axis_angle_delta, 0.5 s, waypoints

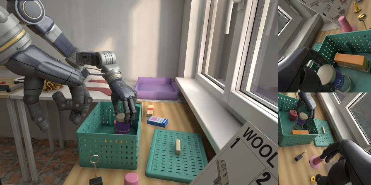R 402 -220 253, 0 0 -100, 71 71 0, 38, tips 15 20 124, 24 73 126, 7 73 125, -10 40 66, -22 39 60. L 475 77 118, 8 -7 -99, -71 70 -11, 44, tips 15 -15 125, 23 -74 126, 7 -74 126, -10 -43 56, -22 -42 50. Base. Camera 560 -504 403, -5 95 -30, 100 6 2

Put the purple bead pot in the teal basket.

right position: 0.0 0.0 0.0; gripper: 3.8; thumb: 0.0 0.0 0.0; middle: 0.0 0.0 0.0; ring: 0.0 0.0 0.0; little: 0.0 0.0 0.0
left position: 0.0 0.0 -3.2; rotation: -0.73 -0.68 -0.01 0.1; gripper: 2.9; thumb: 0.1 -1.6 -0.2; index: -0.1 0.9 -0.1; middle: 0.0 0.7 -0.1; ring: 0.0 0.0 0.0; little: 0.0 0.0 0.0
base: 0.0 0.0 0.0
